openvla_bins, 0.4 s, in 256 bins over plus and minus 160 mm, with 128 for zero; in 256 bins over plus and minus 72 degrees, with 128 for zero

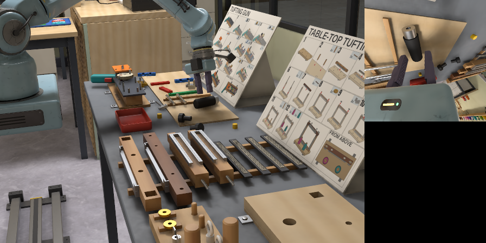R 79 -100 1485, 15 99 4, 58 -5 -81, 38. Base. Camera 1218, -4 -94 -33

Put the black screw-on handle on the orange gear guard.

122 123 129 128 75 114 133 128 128 128
